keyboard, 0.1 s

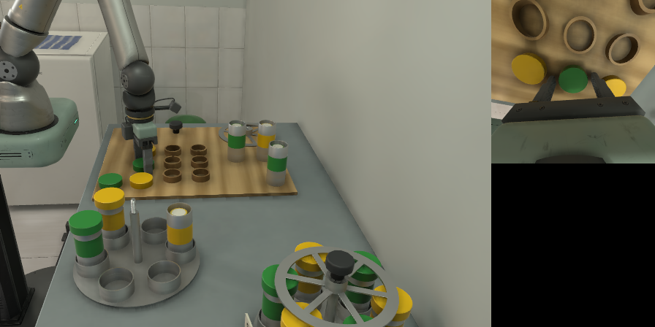R -236 540 1002, 0 100 0, 47 0 -88, 70. Base. Camera 1414, 2 47 88, 100 -5 0

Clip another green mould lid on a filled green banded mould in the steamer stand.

> x40
